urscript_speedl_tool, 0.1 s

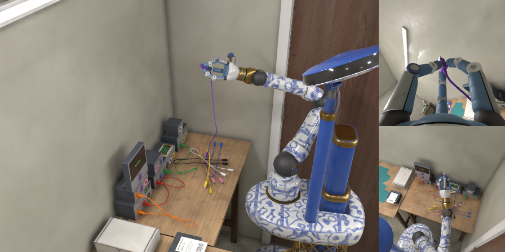R 41 719 1603, -95 -29 -8, -29 96 4, 13, tips 0 -8 144, 15 10 145, -14 10 145. Base. Camera 2189, -2 54 84, 100 4 0

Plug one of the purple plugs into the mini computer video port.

speedl(in_tool([-0.038, 0.101, 0.045, 0.20, 0.79, -0.26]), a=5)
rq_move(255)
set_thumb([0.000, 0.000, 0.000])
set_index([0.000, 0.000, 0.000])
set_middle([0.000, 0.000, 0.000])
set_base([0.000, 0.000, 0.00])
